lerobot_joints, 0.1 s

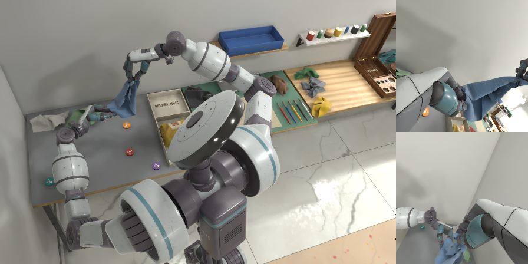R joints 77 53 -45 109 91 -60 4, 691 -132 458, 3 38 -93, 68 67 30, 0, tips 20 48 154, 30 64 155, 6 62 153. L joints 45 18 -23 81 105 -59 14, 727 -37 251, -40 -92 -7, -92 40 0, 0, tips 20 -50 153, 30 -62 155, 6 -58 153. Torso joints 524. Base. Camera -303 412 1531, 43 -44 -78, -61 -79 10
{"right_j1.pos": 77.1, "right_j2.pos": 52.8, "right_j3.pos": -44.9, "right_j4.pos": 109.0, "right_j5.pos": 90.7, "right_j6.pos": -60.0, "right_j7.pos": 4.1, "right_grip.pos": 0, "right_thumb_x.pos": 20.3, "right_thumb_y.pos": 47.8, "right_thumb_z.pos": 153.8, "right_index_x.pos": 29.7, "right_index_y.pos": 63.9, "right_index_z.pos": 155.3, "right_middle_x.pos": 6.2, "right_middle_y.pos": 61.9, "right_middle_z.pos": 152.8, "left_j1.pos": 45.2, "left_j2.pos": 17.6, "left_j3.pos": -23.1, "left_j4.pos": 80.9, "left_j5.pos": 105.1, "left_j6.pos": -58.7, "left_j7.pos": 13.6, "left_grip.pos": 0, "left_thumb_x.pos": 19.7, "left_thumb_y.pos": -50.2, "left_thumb_z.pos": 153.1, "left_index_x.pos": 30.4, "left_index_y.pos": -62.3, "left_index_z.pos": 154.8, "left_middle_x.pos": 6.3, "left_middle_y.pos": -57.9, "left_middle_z.pos": 152.9, "t1.pos": 523.8, "forward.pos": 0.0, "left.pos": 0.0, "turn_left.pos": 0.0}

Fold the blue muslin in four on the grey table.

{"right_j1.pos": 76.0, "right_j2.pos": 54.9, "right_j3.pos": -45.4, "right_j4.pos": 110.6, "right_j5.pos": 87.7, "right_j6.pos": -59.4, "right_j7.pos": 11.0, "right_grip.pos": 0, "right_thumb_x.pos": 25.7, "right_thumb_y.pos": 81.8, "right_thumb_z.pos": 139.2, "right_index_x.pos": 28.5, "right_index_y.pos": 39.9, "right_index_z.pos": 144.3, "right_middle_x.pos": 6.8, "right_middle_y.pos": 54.5, "right_middle_z.pos": 149.3, "left_j1.pos": 47.5, "left_j2.pos": 21.9, "left_j3.pos": -25.1, "left_j4.pos": 86.3, "left_j5.pos": 99.1, "left_j6.pos": -57.5, "left_j7.pos": 18.2, "left_grip.pos": 0, "left_thumb_x.pos": 25.6, "left_thumb_y.pos": -82.2, "left_thumb_z.pos": 138.3, "left_index_x.pos": 28.2, "left_index_y.pos": -39.2, "left_index_z.pos": 144.4, "left_middle_x.pos": 6.9, "left_middle_y.pos": -50.2, "left_middle_z.pos": 148.4, "t1.pos": 523.8, "forward.pos": -0.1, "left.pos": 0.0, "turn_left.pos": 0.0}
